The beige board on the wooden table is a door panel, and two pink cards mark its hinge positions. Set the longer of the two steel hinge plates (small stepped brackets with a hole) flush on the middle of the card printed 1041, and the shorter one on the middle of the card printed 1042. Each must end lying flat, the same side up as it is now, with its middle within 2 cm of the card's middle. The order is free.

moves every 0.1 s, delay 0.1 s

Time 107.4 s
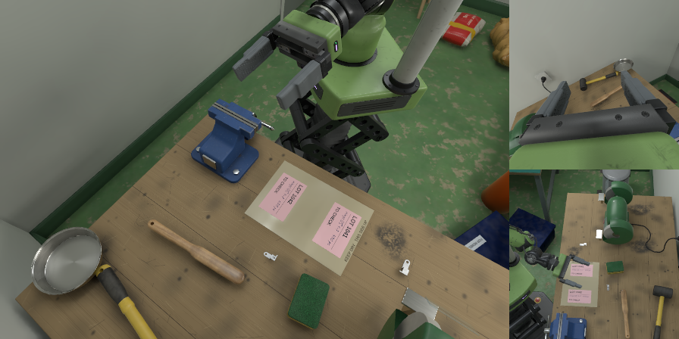C559 R495571332429529436438516577094e559504399

R500499501
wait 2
Re506500499
R504501500500500500460
R512507496501499500460
R519516492502498500466
R527523486503497499500
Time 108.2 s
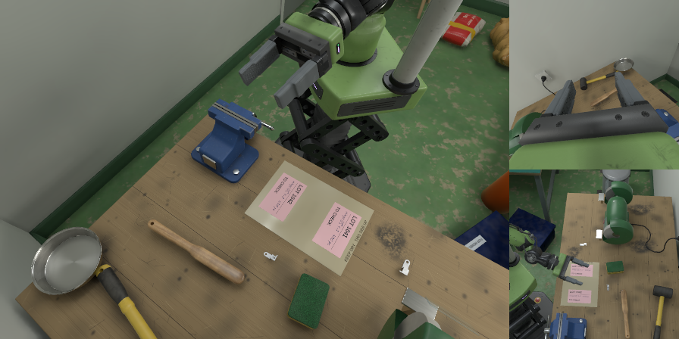C559 R497572332429530436438516577066e562505397

R532528483503497499500e517517466
R536531482504496499500e514520464
R538534482504496499500e511521464
R538534481505495498500e512523468
R538534481505495498500e512523472
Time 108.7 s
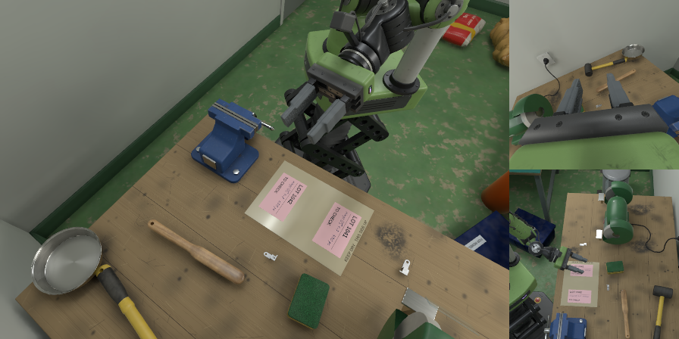C559 R513587322434535434433512574046e569513381

R538533481505495498500e510523474
R538534481505495498500e507525475
R538534480505494498500e505525476
R538534481506494499500e505526477
R538533481506494499500e504526479
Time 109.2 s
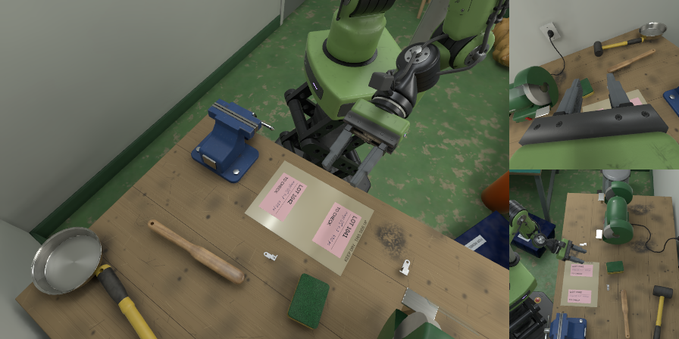C559 R533606312441544432427508568046e574525367

R538534481505494498500e506526480
R538534481505494498500e506528481
R538533481505494498500e505529482
R539534481505494498500e504530483
R538533481505494498500e504532484
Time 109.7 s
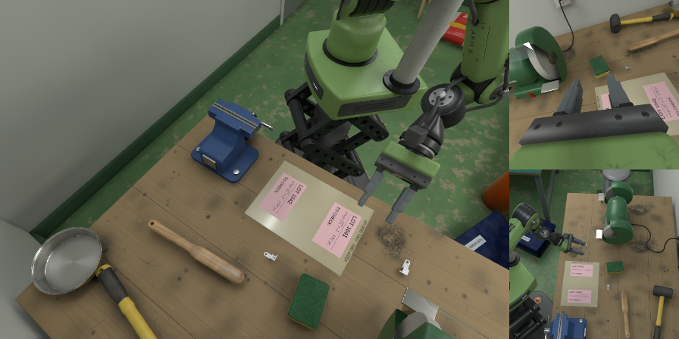C559 R553624301449552431421503561046e577540357

R538533482505495498500e504534485
R536531483504495498500e504535487
R533528484504495498500e504534489
R529525485503496499500e503532491
R524520487502497499500e503529493
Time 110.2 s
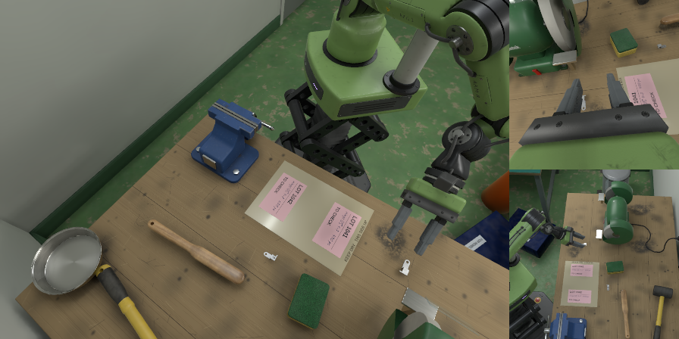C559 R572641291456559432416501555046e579557350

R520517490502497499500e502524495
R516512492e502522496
R511508495e500518497
Re500509499
hold
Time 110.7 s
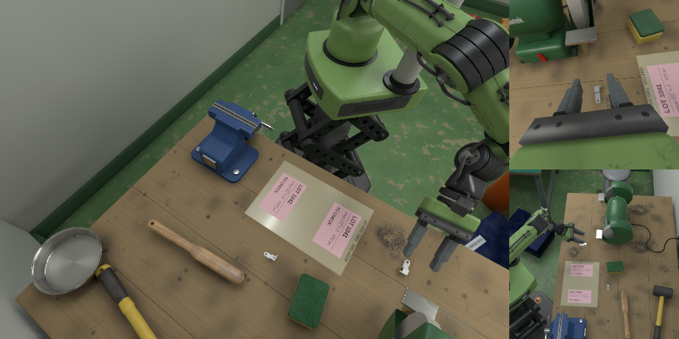C559 R581650286459562433415500552046e581569347

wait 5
R500498501
hold
hold
R499498501
R499499501
R498505500
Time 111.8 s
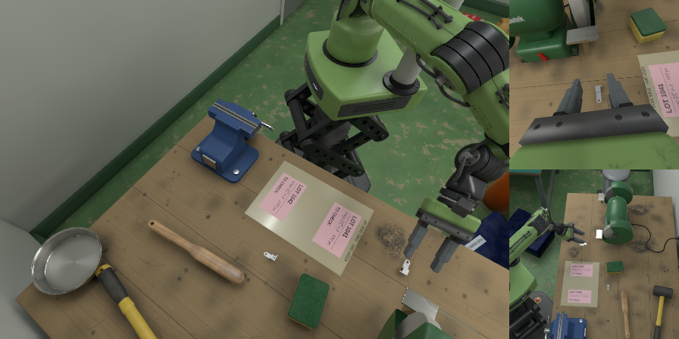C559 R581650286459562433414500552046e581569347

R496513498500499500500
R495519496
R494522495501499499500
R495521495
R495517496
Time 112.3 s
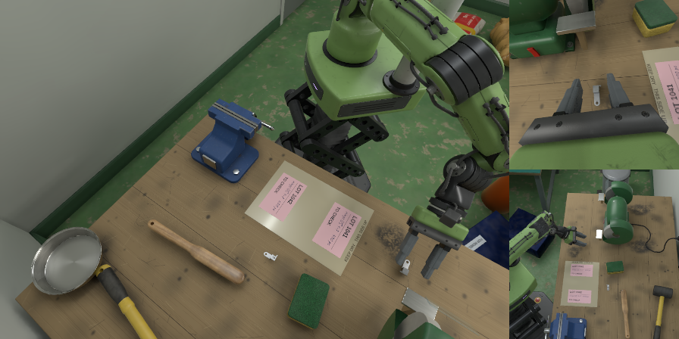C559 R579659283460563433414500551046e580575346

R496513497
R497509498
hold
hold
R500499501
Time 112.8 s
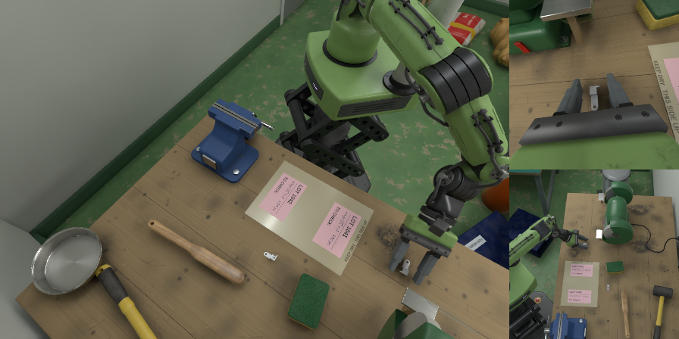C559 R578664282461563433414500551046e580580346

hold
R500499501500500500460
R500498501500500500460
R500498501500500500460
R499498501499500500461
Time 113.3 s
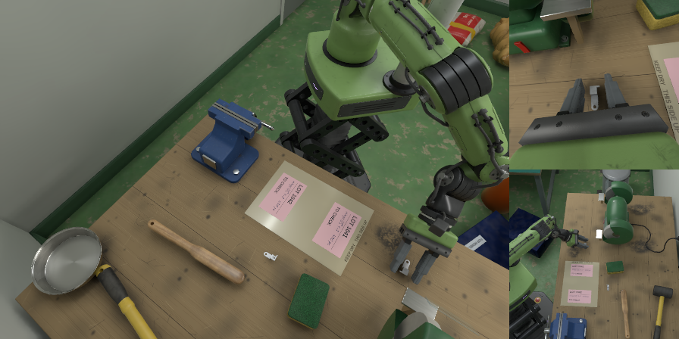C559 R578664282461563433414500551031e580580346

hold
hold
hold
R500492501
R499483502
R495477504
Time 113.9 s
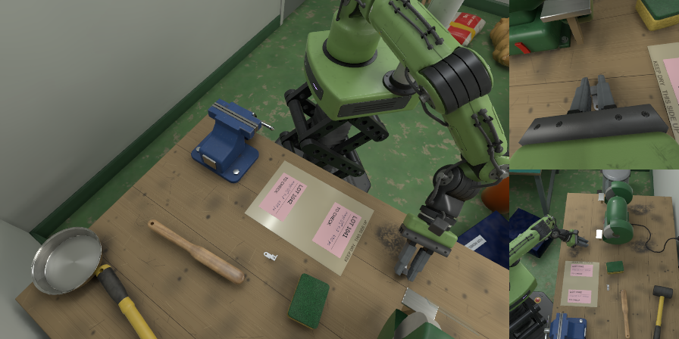C559 R578664282461562432414500550017e580579346

R492476507
R492482506
hold
hold
hold
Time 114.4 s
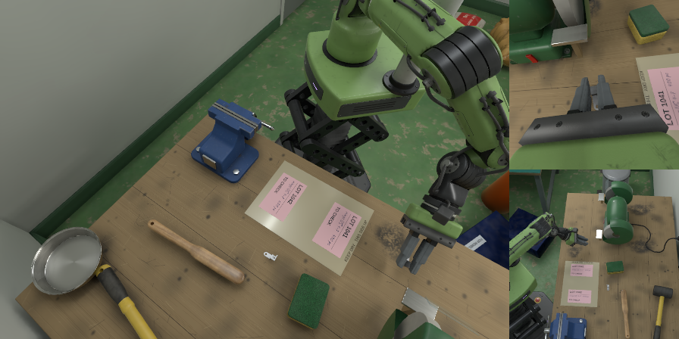C559 R575655284461562432414501550017e576571346

hold
hold
R492495506
R483491512
R473489518501500500500
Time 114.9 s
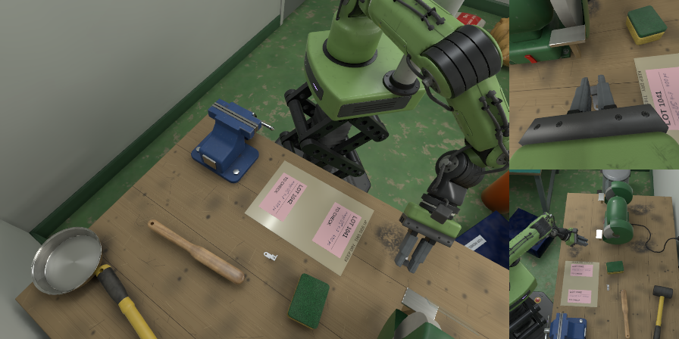C559 R574654285461562432414500550017e576570346

R466490523
R460493526e476482501
R458496527e479484502
R460502527e479492501
R464508525e478503499
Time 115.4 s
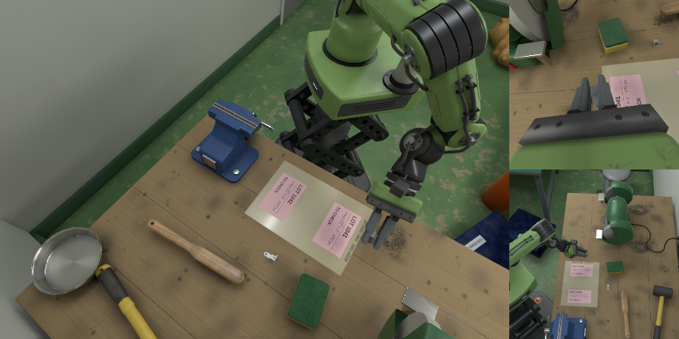C559 R555651297461563433413500550017e564561346

R472514519e482513497
R479519514
R487521509
R493519506
R497514504
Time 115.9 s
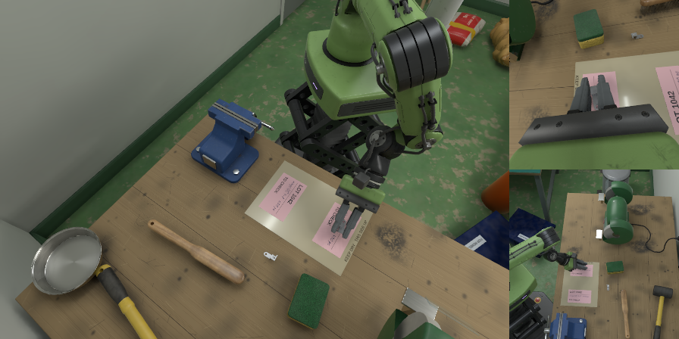C559 R543660305461563433414500550017e556566345

R499509503
R500504501
hold
hold
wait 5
R501499501500500500515
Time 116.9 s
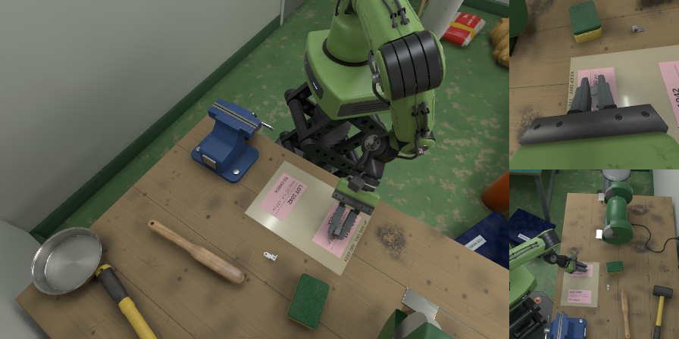C559 R543664305461563433414500550017e556571345

hold
hold
hold
hold
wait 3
R501487504500500500514
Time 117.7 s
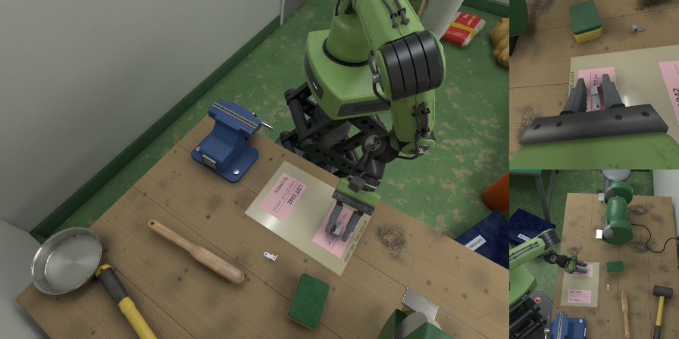C559 R543664305461563433414500550032e556571345

R500475505e505475504
R489467501500502500500e499465507
R474468497500504500500e483464510
R459478490500506500500e466476510
R451493486500507500500e458491509
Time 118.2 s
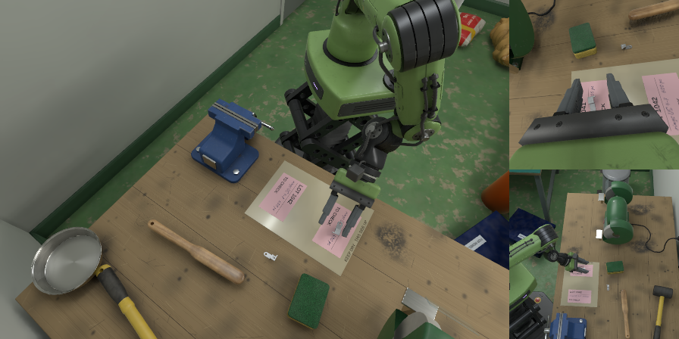C559 R536651305458563434415500553046e554558347

R450500484500507500500e461500508
R455501485500506500500e468503507
R462501488500505500500e475504506
R469501490500504500500e480505505
R476501493500503500500
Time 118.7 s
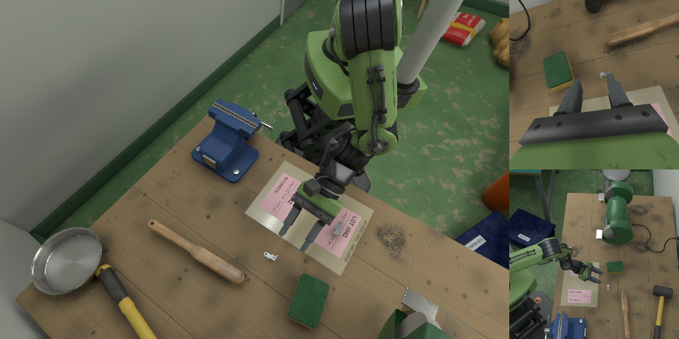C559 R513652297451563440422499563046e537557351

R482500495
R490499498499501500500
hold
hold
R502498501500500500500
hold
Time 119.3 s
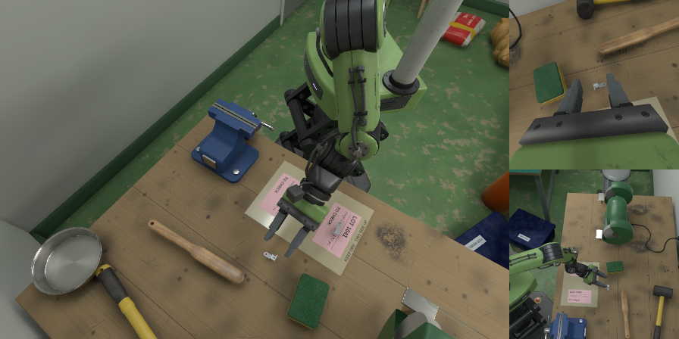C559 R507653295450563441424500565046e532558353

R500503499
R497513496500501500500
R496519494
R496521494
R496517496
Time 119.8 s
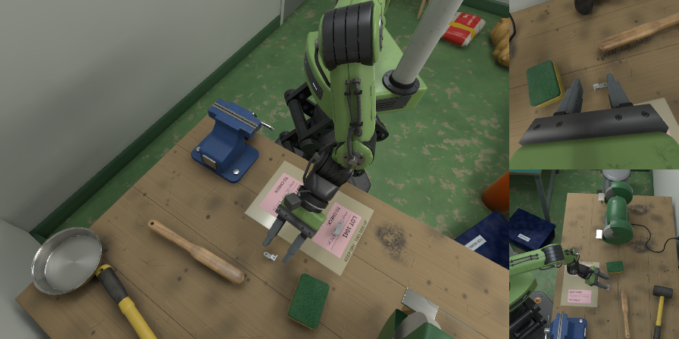C559 R505659293449563441424500565046e532563351

R497513497
R498507498
hold
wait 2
R501498501500500500460
R501498501500500500460
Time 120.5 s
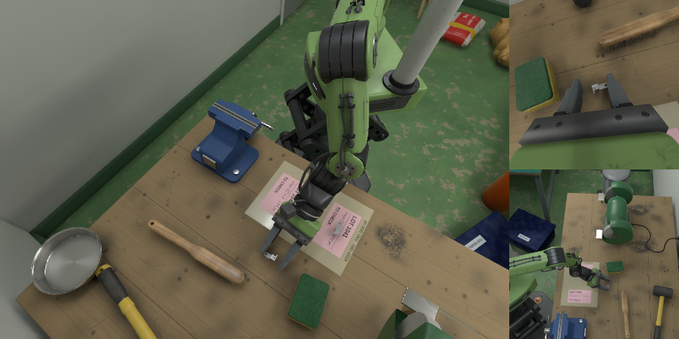C559 R504664292449563441424500565046e532569350

R501499501500500500460
hold
hold
R500498501500500500466
hold
hold
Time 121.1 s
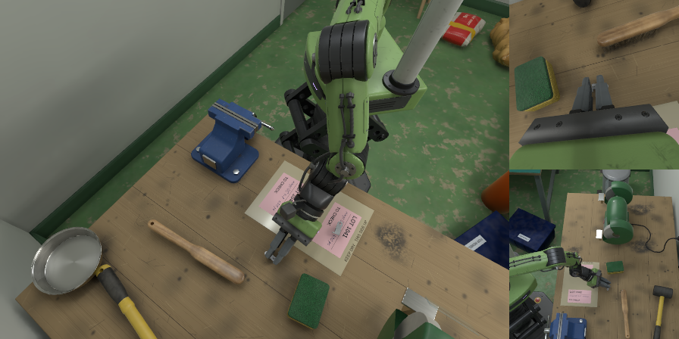C559 R504664292449563442424500565012e532569350

R501494502
R501485502
R501478505
R502475509
R502479509
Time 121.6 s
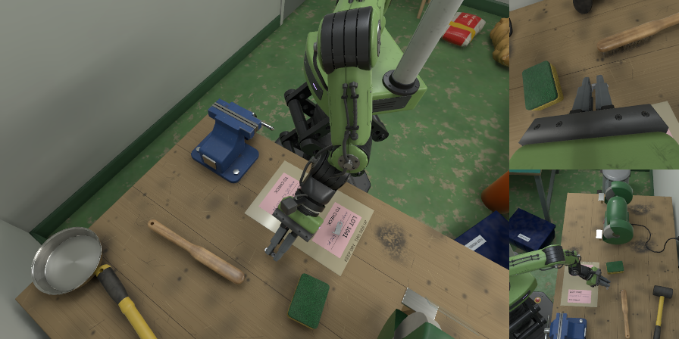C559 R504658293449563441424500565012e532564351

hold
R501497502
R501499501
hold
R502496506
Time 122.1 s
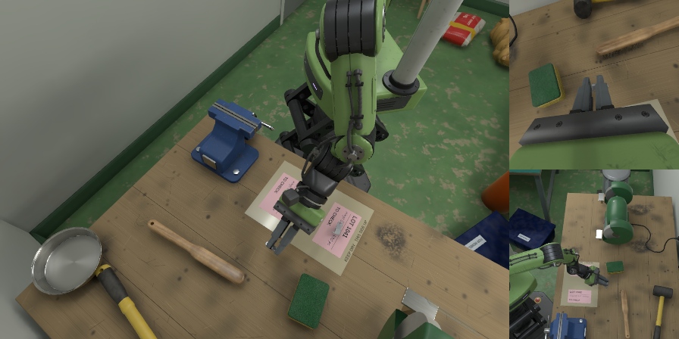C559 R505654295449563442424500565012e532559352

R504493514
R507491525
R509490534
R511493542
R511495546
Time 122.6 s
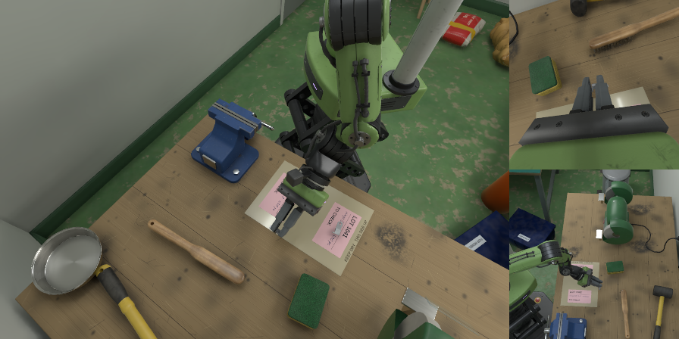C559 R508651306450563441424500565012e533555354

R511500546500501501500
R511505543
R509512536
R507517527
R505520518e536540487
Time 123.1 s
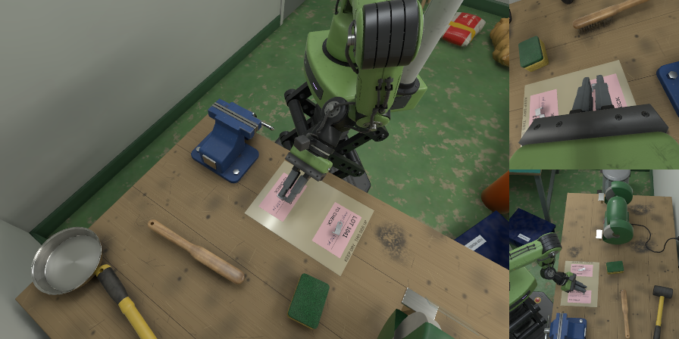C559 R513654326449563442424500566012e544560349

R503519511e533532491
R502515507e526526496
R501511505e518517498
R501507503e510511500
R500502502e504503500
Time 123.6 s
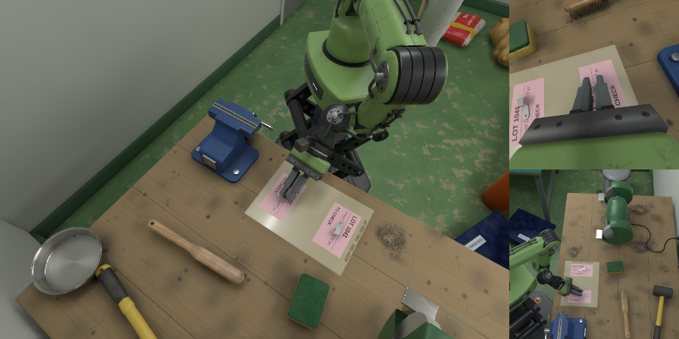C559 R514663330449563441425500566012e558575344

R500500502
hold
hold
R501499501500500500520
hold
hold
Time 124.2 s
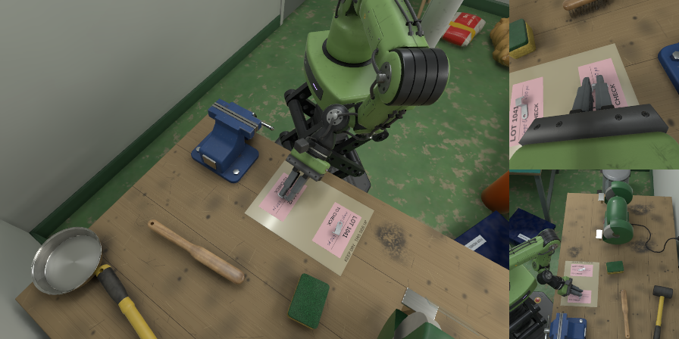C559 R514663331449563442425500566012e559576344

hold
hold
hold
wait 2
R500490502499500500540
R500480502499500500540
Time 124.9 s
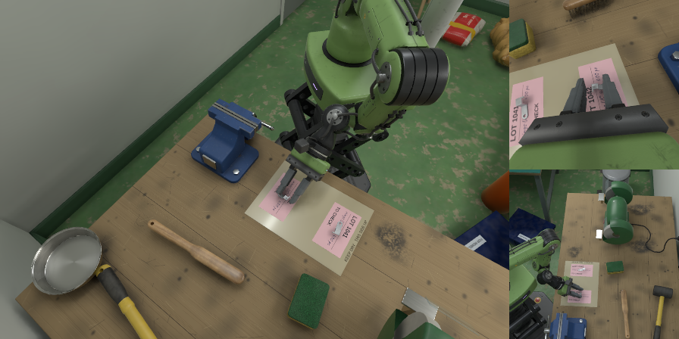C559 R514663331449563442425500566032e559576344

R500471501500500500540
R500467501500500500540
R500467501500500500540
R501469501
R501472501
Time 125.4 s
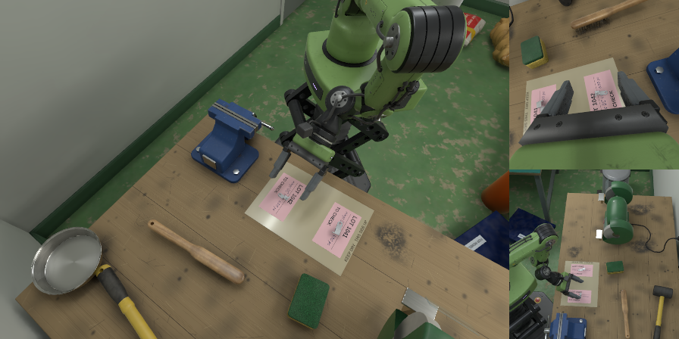C559 R514648331449563442425500566090e557561346

R500477501
R500485501
hold
hold
hold
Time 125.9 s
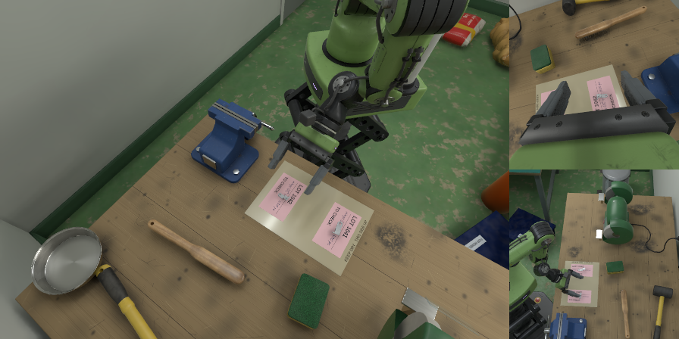C559 R514640331449563442425500566094e553548351

hold
hold
hold
hold
hold
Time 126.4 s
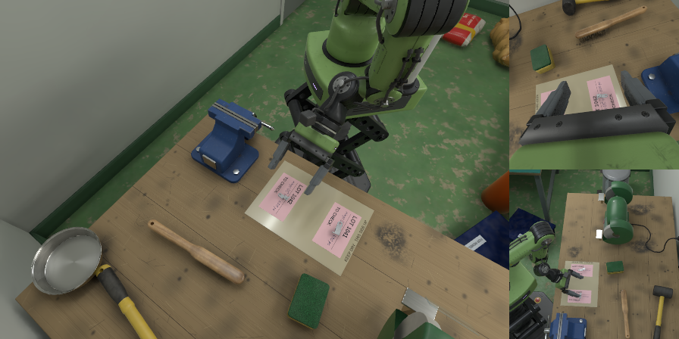C559 R514641331449563442425500566094e553548351

hold
hold
hold
hold
hold
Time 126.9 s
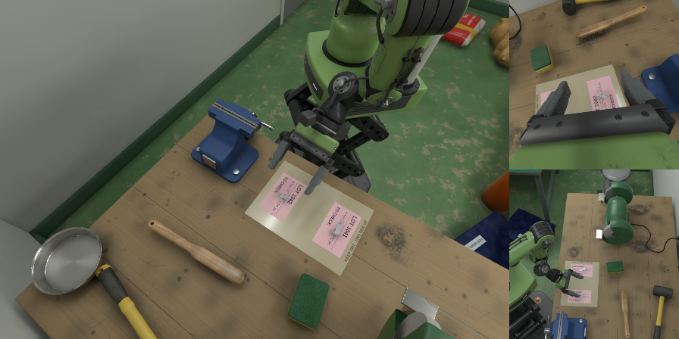C559 R514641331449563442425500566094e553548351

done
